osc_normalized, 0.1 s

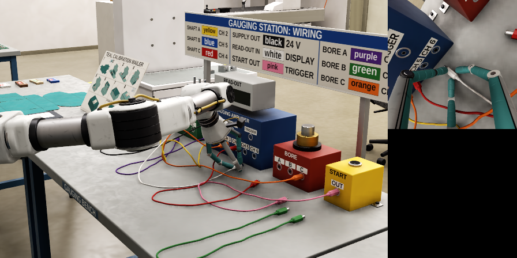R 805 -121 864, 53 21 -82, -76 -30 -57, 20, tips 0 -18 200, 15 6 199, -15 6 199. Base. Camera 61 -1521 1447, 38 88 -28, 92 -40 -1

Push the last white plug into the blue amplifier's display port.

[0.000, 0.000, 0.000, 0.000, 0.000, 0.000, 0.80, 0.000, 0.037, 0.000, -0.028, -0.023, -0.003, 0.028, -0.022, -0.003, 0.000, 0.000, 0.000]
